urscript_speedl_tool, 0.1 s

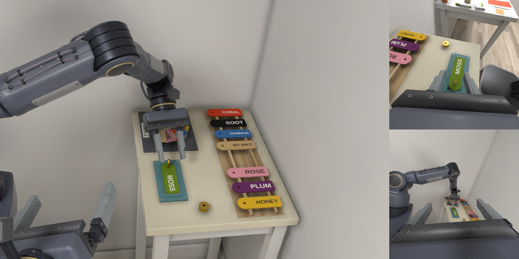R -127 482 446, 11 7 99, 92 -38 -7, 110. L 19 772 891, 24 67 -71, -94 0 -33, 46. Base. Camera 825, 6 61 79, 99 -10 0

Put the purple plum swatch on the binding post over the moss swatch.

speedl(in_tool([0.001, -0.002, -0.003, 0.00, 0.00, 0.00]), a=5) # right
rq_move(0) # right
speedl(in_tool([0.077, -0.059, 0.010, 0.54, 0.00, -0.48]), a=5) # left
rq_move(148) # left
set_base([0.000, 0.000, 0.00])
